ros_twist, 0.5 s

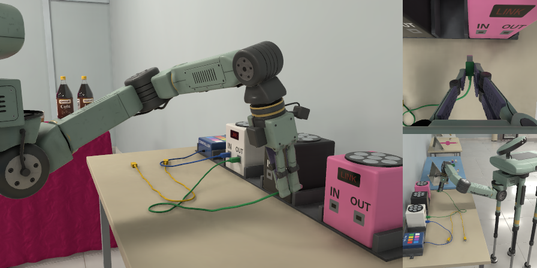R 607 -388 111, 27 -10 -96, -37 -93 -1, 16. Base. Camera 8 -753 340, 70 69 -18, 71 -71 0

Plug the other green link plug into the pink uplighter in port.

twist: {linear: {x: 0.051, y: -0.073, z: -0.070}, angular: {x: -0.01, y: -0.03, z: 0.00}}
gripper: {position: 0.000}
cmd_vel: {linear: {x: 0.000, y: 0.000}, angular: {z: 0.000}}
